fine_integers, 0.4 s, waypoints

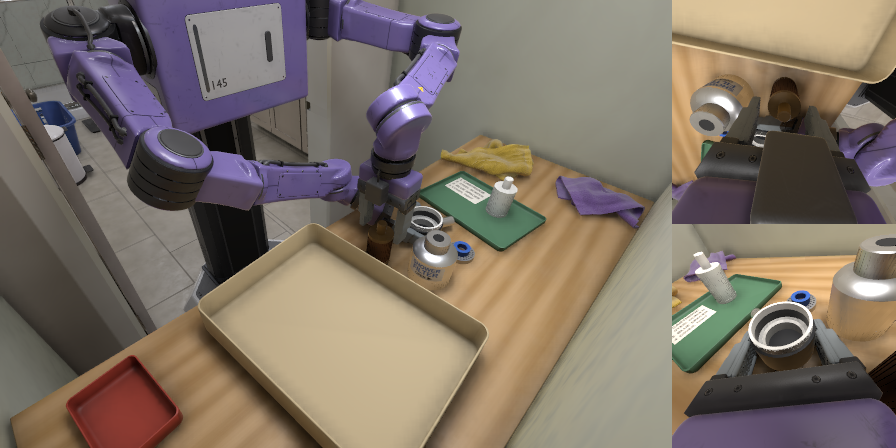R 517 144 22, 81 47 -36, 50 -87 0, 77. L 504 28 83, 0 0 -100, -99 -11 0, 65. Camera 798 -373 511, -54 52 -66, 68 73 2
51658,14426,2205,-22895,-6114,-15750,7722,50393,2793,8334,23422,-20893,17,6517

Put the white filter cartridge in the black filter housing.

51607,14439,2302,-22961,-6158,-15739,6773,54637,9017,11974,23451,-20875,-26,4017
